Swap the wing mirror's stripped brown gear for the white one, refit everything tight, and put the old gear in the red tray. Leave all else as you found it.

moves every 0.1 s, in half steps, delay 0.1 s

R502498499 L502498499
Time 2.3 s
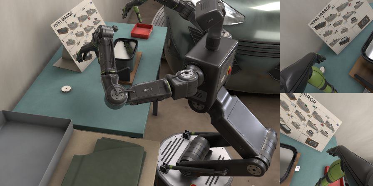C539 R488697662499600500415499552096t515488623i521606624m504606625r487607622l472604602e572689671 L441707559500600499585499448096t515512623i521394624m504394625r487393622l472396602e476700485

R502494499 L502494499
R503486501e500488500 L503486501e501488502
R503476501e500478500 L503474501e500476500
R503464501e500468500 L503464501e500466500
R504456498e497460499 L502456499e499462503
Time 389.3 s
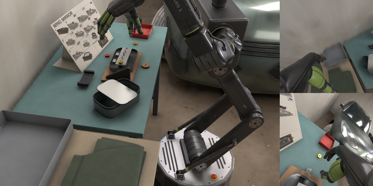C539 R488712651500600499520501598038t515520624i524574625m506574625r491540566l478539559e527636677 L486612458501600500600499509096t515512623i521394624m504394625r487393622l472396602e553622443

R522520580500468500500e588554560
R519534562502476499500e569554542
R510548537503484501500e535540520
R505558517e506528504
R502556505e490520498
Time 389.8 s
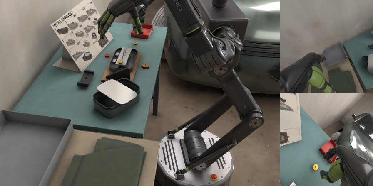C539 R493721668500600499495501600038t515520624i524574625m506574625r491540566l478539559e548648691 L486612458501600500600499509096t515512623i521394624m504394625r487393622l472396602e553622443

R503548501
R502534499
R502520499
R503508501
R503504501500500500500
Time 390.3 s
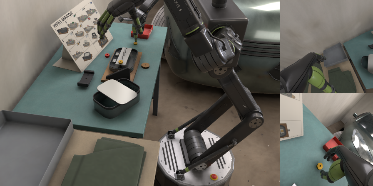C539 R493732668500600500496500600038t515520624i524574625m506574625r491540566l478539559e545652690 L486612458501600500600499509096t515512623i521394624m504394625r487393622l472396602e553622443

hold
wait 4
R501498497
hold
R502498499
hold
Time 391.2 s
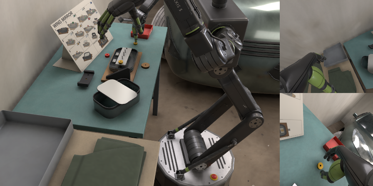C539 R493732668500600500496500600038t515520624i524574625m506574625r491540566l478539559e544652690 L486612458501600500600499509096t515512623i521394624m504394625r487393622l472396602e553622443

hold
R502512499
R500526500e492516497 Le498500501
R500528500
R501522502501498502500
R501512502
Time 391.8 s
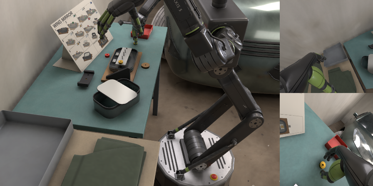C539 R493737668500600500496500600038t515520624i524574625m506574625r491540566l478539559e543654689 L486612458501600500600499509096t515512623i521394624m504394625r487393622l472396602e553622443

hold
hold
R502498499
R502502499
R502504499
R502506499
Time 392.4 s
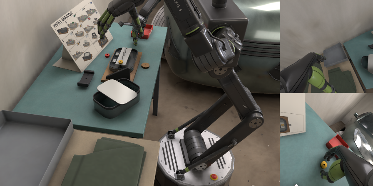C539 R493739668500600500495500600038t515520624i524574625m506574625r491540566l478539559e543655689 L486612458501600500600499509096t515512623i521394624m504394625r487393622l472396602e553622443

R502506499
R503508501
R503508501
R502498499
hold
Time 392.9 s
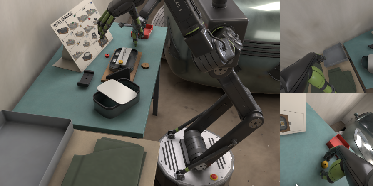C539 R493741668499600500495500600038t515520624i524574625m506574625r491540566l478539559e542655689 L486612458501600500600499509096t515512623i521394624m504394625r487393622l472396602e553622443

hold
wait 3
Ri500499500m500499500
Rt500504500i500495500m500495500
hold
Ri500495500m500495500
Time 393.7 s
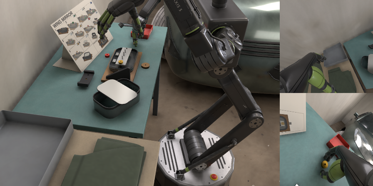C539 R493740668500600500495500600034t515522624i524572625m506571625r491540566l478539559e542655689 L486612458501600500600499509096t515512623i521394624m504394625r487393622l472396602e553622443

Rt500503500i500495500m500495500
Rt500503500i500495500m500495500
Ri500495500m500495500
Rt500503500i500495500m500495500
Rt500503500i500495500m500495500
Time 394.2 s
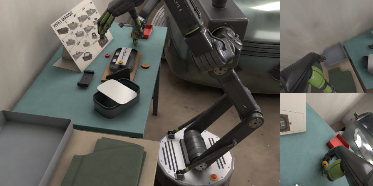C539 R493740668500600500495500600023t515526624i524565625m506564625r491540566l478539559e542655689 L486612458501600500600499509096t515512623i521394624m504394625r487393622l472396602e553622443

Rt500504500i500494500m500495500
Rt500499500i500498500m500499500
Rt501509498i499496498m500496498r500500499l501500499
Rt502518495i498492497m500493496r500500497l501500497
Rt502524492i498490496m499490495
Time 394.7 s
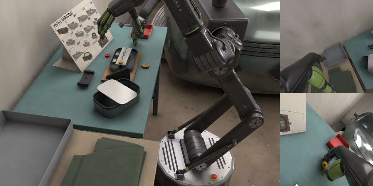C539 R493740668500600500495500600019t515527624i524561625m506561625r491540565l479539559e542655689 L486612458501600500600499509096t515512623i521394624m504394625r487393622l472396602e553622443

Rr500500497
Ri498489497m499489496r500500497l501500498
Ri498488496l501501498
Rr499500497l500501498
Rt501518494i499489496m500492496r499500497l500500498
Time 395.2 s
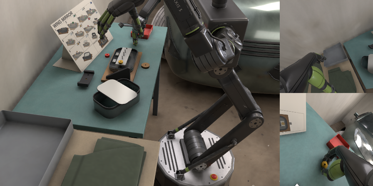C539 R493740668500600500495500600017t515529624i523562626m505560625r491540561l480540555e542655689 L486612458501600500600499509096t515512623i521394624m504394625r487393622l472396602e553622443

Rt501514496i499491497m501496498l500500498
R501488502r500501498l500501498
R500468500r500501498
R502450499l500501499
R502436499t502515496m499495498r500501499l500501499
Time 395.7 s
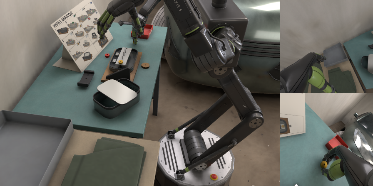C539 R492736668500600500495500600016t514529624i524562625m507559625r490541557l479541552e543654689 L486612458501600500600499509096t515512623i521394624m504394625r487393622l472396602e553622443

R502430499
R502430499t502516496i498490497r500502499
R499432494500492500500t503518495i498489497m500493497
R495434485500478500500t503516496i498490497m500494498
R490448467500452500500t502514496m500495498
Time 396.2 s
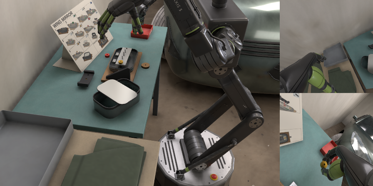C539 R492718667499600500490500600016t515530624i524562626m506559625r490542556l478542551e549651692 L486612458501600500600499509096t515512623i521394624m504394625r487393622l472396602e553622443

R484468450500426500500
R480486441499412498500
R479494437498406501500t502516495i498489496
R480498435498404501500t502518495i498488496m500493497
R480500435498404501500t502520493i498487495m500492496
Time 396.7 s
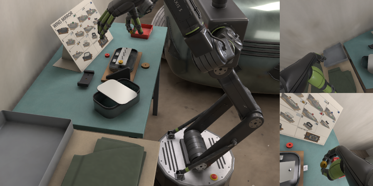C539 R487712653500600500426500567016t515529624i524562626m506559625r490543556l478542551e555652693 L486612458501600500600499509096t515512623i521394624m504394625r487393622l472396602e553622443

R480500435498406501500t503521493
R481498436498406501500i498487495
R480500439496408502500
R482506445496416502500e488490497 Le500500500
R486518458498438501500e478488494
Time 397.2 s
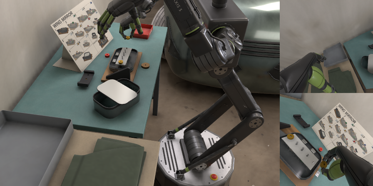C539 R481713635500600500401500487016t515529624i524562625m507558625r490543556l478542551e558653694 L486612458501600500600499509096t515512623i521394624m504394625r487393622l472396602e552622443

R492532477498464501500
R500538491497484499500
R501528497
R502516499t502518494i498489496m499495498
R503508501t502515496i498490497m499496499
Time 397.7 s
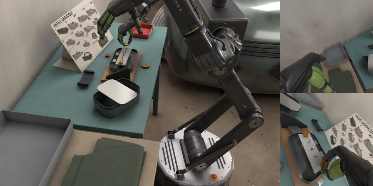C539 R480721631500600500407500463016t515529624i524562625m507558625r490543556l478542551e554652693 L486612458501600500600499509096t515512623i521394624m504394625r487393622l472396602e553622443

hold
hold
Rm500495498
R502498499
R504498498
R504500500
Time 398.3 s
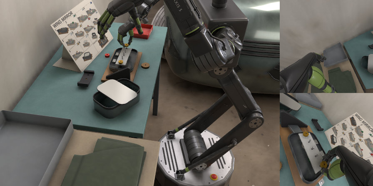C539 R480721631500600500407500464016t515529624i524562626m506559625r490543556l478542551e554652693 L486612458501600500600499509096t515512623i521394624m504394625r487393622l472396602e553622443

R503504501
R502506499
R502508499
R503508501
R503508501
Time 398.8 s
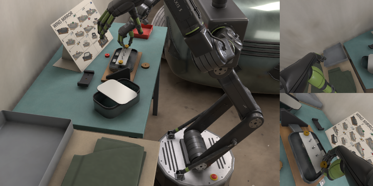C539 R480723631500600500407500464016t515529624i524562626m506559625r490543556l478542551e553652693 L486612458501600500600499509096t515512623i521394624m504394625r487393622l472396602e553622443

R502506499
R502506499t502516495i498489496m500495497
R503506501t502515496m500496498
R503498501t503518494i498489496m500495498
Rt503519494
